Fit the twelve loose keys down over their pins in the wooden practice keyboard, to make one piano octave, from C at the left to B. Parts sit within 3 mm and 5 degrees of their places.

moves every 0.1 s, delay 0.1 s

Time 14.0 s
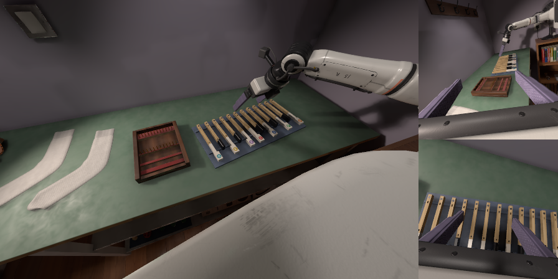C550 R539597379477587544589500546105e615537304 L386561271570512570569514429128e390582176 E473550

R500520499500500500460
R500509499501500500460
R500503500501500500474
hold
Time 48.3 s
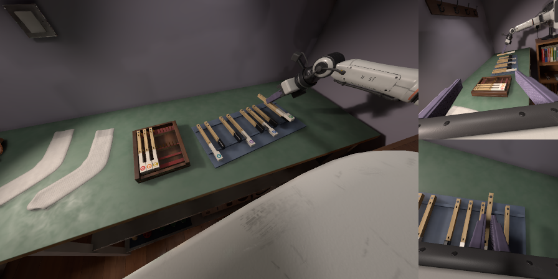C550 R568601396474582551589500546011e621537295 L386560271570512570569514429128e390582176 E473550

R451501482
R450501482e490501516
R450500482e486501520
R450500482500501500500e483502522
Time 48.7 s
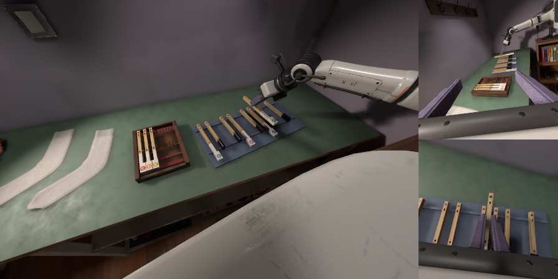C550 R547600388474582551589500545011e617538300 L386561271570512570569514429128e390582176 E473550

R450500481
R451499481500501501500
R451501482499501501500
R451501482499501500500
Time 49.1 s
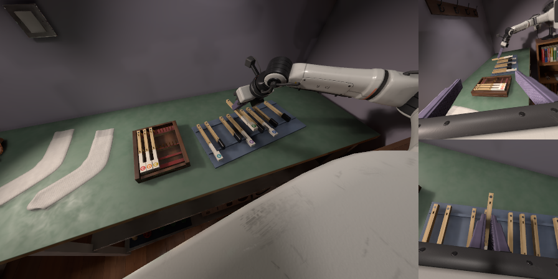C550 R525599379475582552590500543011e609539310 L387560271570512570569514429128e390582176 E473550

R451500482500501500500
R450499482
R450500482500501500500
R451500482e454502521
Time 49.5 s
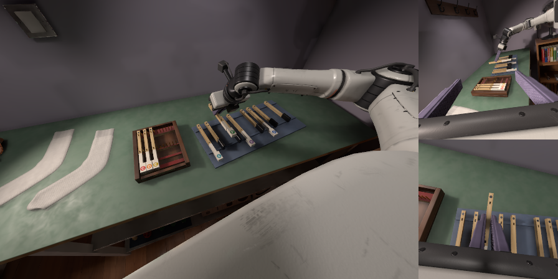C550 R503600371476582552591500542011e593543322 L386560271570512570569514429128e390582176 E473550

R451500482e452500518
R451500482500501500500
R451500481
R451499481
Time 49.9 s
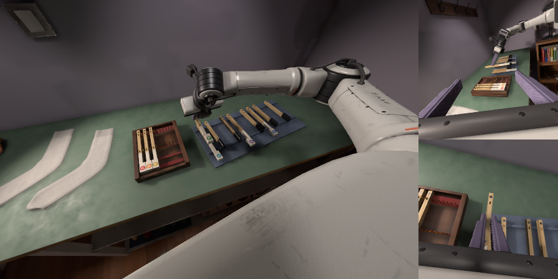C550 R481599362477582552592500540011e571543330 L387560271570512570569513429128e390582176 E473550

R451500482500501501500
R451500482
R451500482
R452501482501501500500e451498492
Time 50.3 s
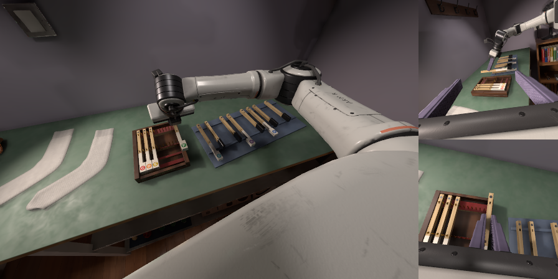C550 R459599354478582552592500539011e548545331 L386560271570512570569514429128e390582176 E473550

R460508485
R470515489
R484518494
R496515499
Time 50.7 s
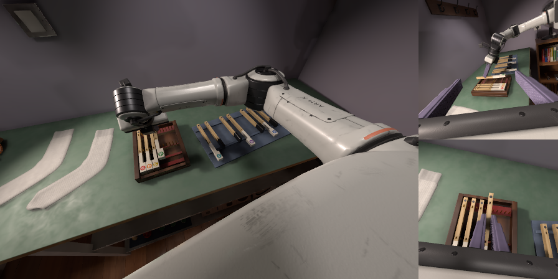C550 R441603347479582553593499538011e529546326 L387560271570512570569514429128e390582177 E473550

R500509500
hold
hold
hold
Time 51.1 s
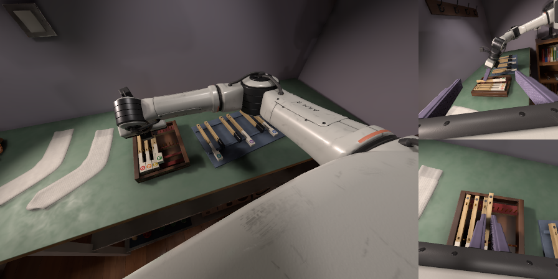C550 R440607347478582553592500538011e528549326 L386560271570512570569514429128e390582176 E473550

R501500500
R501502499
R500504499
R500505500499500500500
R500505500
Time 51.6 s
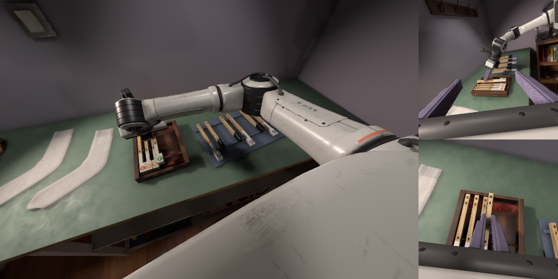C550 R440608346478582553592500538011e528549326 L386560271570512570569514429128e390582176 E473550

R500505500
R500507500
R500509500
R500507500
